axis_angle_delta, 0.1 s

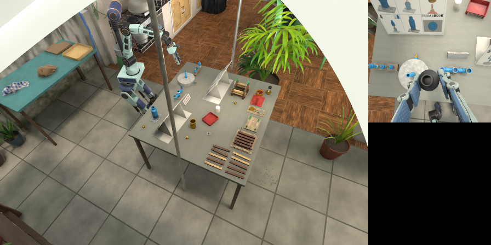R 553 -3 376, 33 0 -94, -1 -100 -1, 40. Base. Camera 993 -1713 1638, -16 60 -79, 98 17 -7

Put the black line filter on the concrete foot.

position: 0.2 0.9 -1.0; rotation: -0.18 -0.41 0.89 1.1; gripper: 3.7
base: 0.0 0.0 0.0
